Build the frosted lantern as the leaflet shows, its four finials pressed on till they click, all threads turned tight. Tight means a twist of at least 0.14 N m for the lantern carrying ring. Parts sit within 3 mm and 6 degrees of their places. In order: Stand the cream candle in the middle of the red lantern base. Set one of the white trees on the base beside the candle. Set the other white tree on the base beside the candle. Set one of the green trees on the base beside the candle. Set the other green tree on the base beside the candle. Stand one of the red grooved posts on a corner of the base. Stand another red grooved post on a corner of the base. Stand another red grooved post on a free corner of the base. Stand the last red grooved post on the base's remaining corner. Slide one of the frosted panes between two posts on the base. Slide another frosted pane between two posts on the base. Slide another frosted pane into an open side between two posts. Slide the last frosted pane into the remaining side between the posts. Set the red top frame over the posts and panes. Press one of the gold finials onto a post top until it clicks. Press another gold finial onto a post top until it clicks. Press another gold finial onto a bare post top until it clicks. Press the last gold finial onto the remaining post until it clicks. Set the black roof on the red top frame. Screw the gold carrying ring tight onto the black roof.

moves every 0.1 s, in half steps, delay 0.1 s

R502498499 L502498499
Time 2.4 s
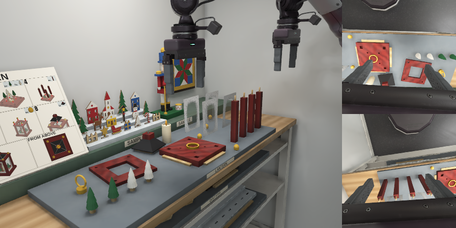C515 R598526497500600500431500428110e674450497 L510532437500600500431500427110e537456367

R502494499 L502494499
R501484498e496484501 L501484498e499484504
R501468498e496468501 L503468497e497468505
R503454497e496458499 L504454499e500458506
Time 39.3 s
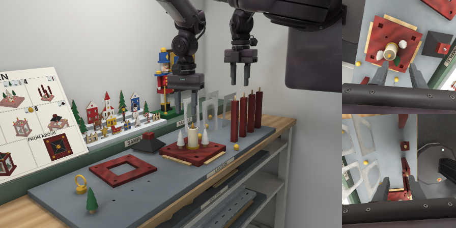C515 R564542515500600499576500435040e634452526 L508557474500600500409500542044e489463406

L435502399
L435508397e466500404
L435510399e475500405
L433508399e483500403
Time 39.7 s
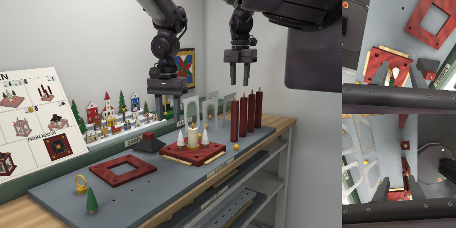C515 R563542515500600499576500435040e634452526 L494559452501600501409500542044e481462384

L433508399
L433508399
L435508399
L433508399e510510411
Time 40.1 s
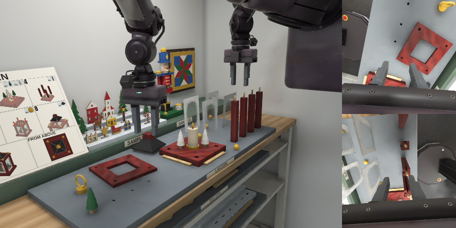C515 R563542515500600499576500435040e634452526 L479561430501600501409500542044e481465360

L433508399e516510418
L435508399
L436508400
L437512404
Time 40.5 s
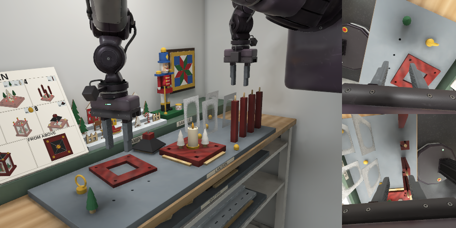C515 R563542515500600499576500435040e634452526 L464563408501600501409500542044e485469341

L441522411
L459548435
L478572463e496530501
L491586484e489538512
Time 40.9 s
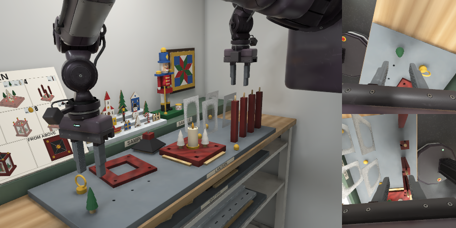C515 R563542514500600500576500435040e634452526 L455573393501600500409501542044e488475334

L499588496e486538521
L502572501e487532521
Re498506501 L504550501e492526515
Re496494499 L504524501
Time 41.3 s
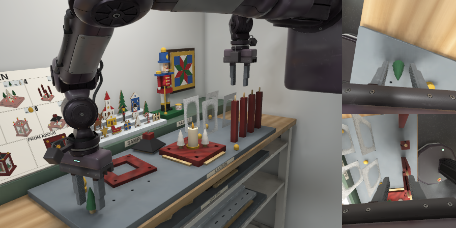C515 R563542515500600500576500435040e634453526 L454590392501600500409501542044e486482337

hold
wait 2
L502498499
hold
L504498501
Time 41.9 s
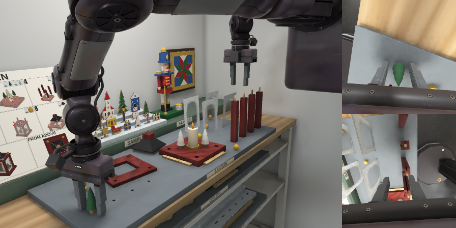C515 R563542515500600500576500435040e634452526 L454591392500600500409500542044e486482338

hold
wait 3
L501498498500500500477
hold
L501498498
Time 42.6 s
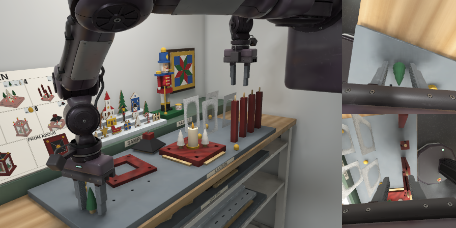C515 R563542515500600500576500435040e634452526 L454591392500600500409500542044e486482338

hold
hold
hold
L502494499
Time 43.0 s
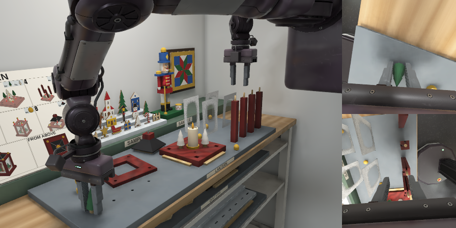C515 R563542515500600500576500435040e634452526 L454591392501600500409500542024e486482337

L502476499501500502496
L502452501
L509432508
L518424518
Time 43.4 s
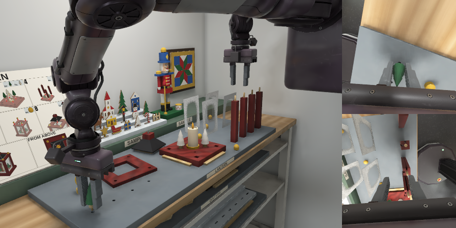C515 R563542514500600500576500435040e634452526 L454584392500600501409499542024e488480334

L538434541
L560452565
L571468581
L576476585
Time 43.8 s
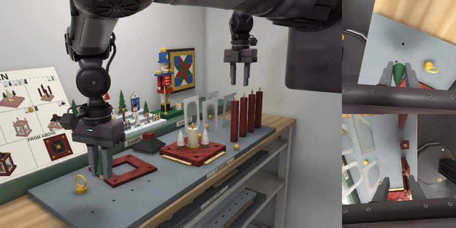C515 R563542514500600500576500435040e634452526 L464571403499600501409499542024e485478339

L578480585e473486569
L578480585e475474581
L578478585e479468588
L578480585e485468601
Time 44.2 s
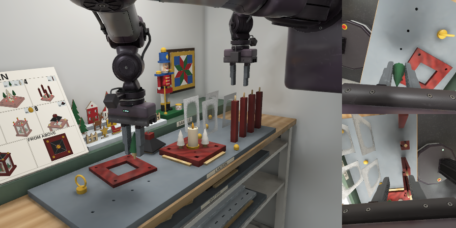C515 R563542515500600500576500435040e634452526 L481567422500600500409499542024e480473355

L576480583e492468605
L576480583e500472602
L578480583e510470606
L578478583e518470605
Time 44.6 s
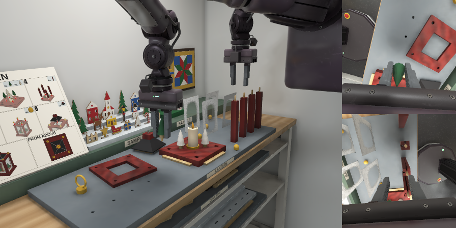C515 R563542515500600500576500435040e634452526 L497563441500600500409500542024e480466378

L576480583e523482602
L572488578e527496596
L559508563
L543532545501500498500
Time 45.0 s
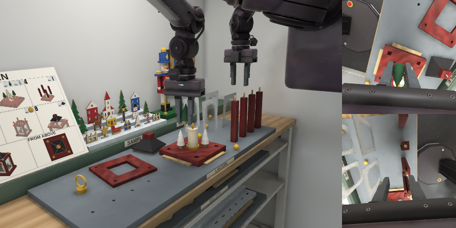C515 R564542515500600500576500435040e634452526 L513560460500600500409500542024e486464399

L522558523
L506572505
L501564498
L501546498
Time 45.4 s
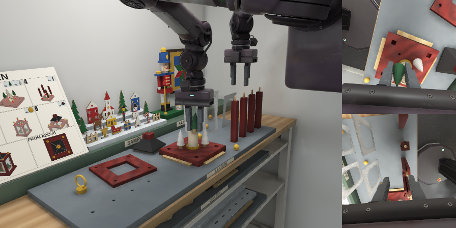C515 R563542515500600499576500435040e634452526 L517573464501600500409501542024e487473405

L501524496
hold
hold
L499498498
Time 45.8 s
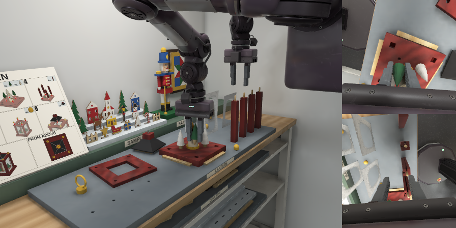C515 R564542515500600499576500435040e634452526 L518577464501600500409501542024e487475406

L499502498
L501510496498502499500e505502509
L501520496496502495500e505506511
L499520498496500495500e502516508
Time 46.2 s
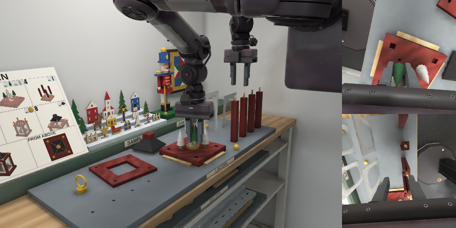C515 R564542515500600499576500435040e634452526 L518580464502600499410503543024e487475407

L499520498496498495500e499516504
L501518496
L501516496
L501516498
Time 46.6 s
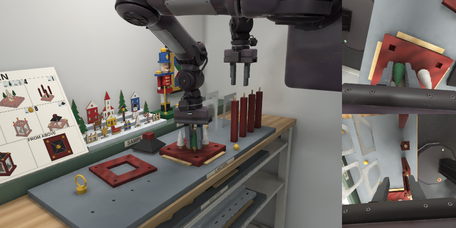C515 R563542515500600499576500435040e634451526 L517584464505600497409506542024e488478408

L501514498
hold
hold
L499502498502500499514
